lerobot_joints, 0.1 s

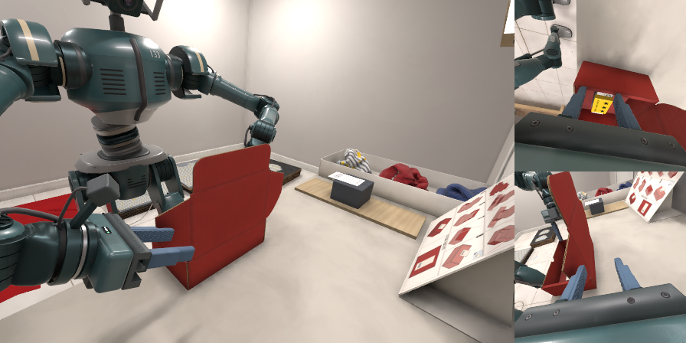R joints 58 33 -52 51 -57 79 -88, 584 -159 969, 1 91 -42, 100 -1 0, 51. L joints 59 47 -76 103 -96 66 -40, 435 119 888, 0 -43 -90, 100 -2 0, 50. Torso joints 439. Base. Camera 877 -311 1223, -61 70 -37, 73 68 7
{"right_j1.pos": 57.9, "right_j2.pos": 32.7, "right_j3.pos": -52.0, "right_j4.pos": 51.0, "right_j5.pos": -56.7, "right_j6.pos": 78.8, "right_j7.pos": -88.1, "right_grip.pos": 46, "left_j1.pos": 59.3, "left_j2.pos": 46.6, "left_j3.pos": -75.7, "left_j4.pos": 102.9, "left_j5.pos": -95.9, "left_j6.pos": 66.1, "left_j7.pos": -40.4, "left_grip.pos": 46, "t1.pos": 438.9, "forward.pos": 0.0, "left.pos": 0.0, "turn_left.pos": 0.0}

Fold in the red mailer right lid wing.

{"right_j1.pos": 55.8, "right_j2.pos": 35.2, "right_j3.pos": -51.7, "right_j4.pos": 56.7, "right_j5.pos": -56.5, "right_j6.pos": 76.9, "right_j7.pos": -86.1, "right_grip.pos": 46, "left_j1.pos": 58.9, "left_j2.pos": 46.3, "left_j3.pos": -76.2, "left_j4.pos": 102.4, "left_j5.pos": -96.4, "left_j6.pos": 66.0, "left_j7.pos": -40.5, "left_grip.pos": 46, "t1.pos": 438.3, "forward.pos": 0.0, "left.pos": 0.1, "turn_left.pos": 0.0}
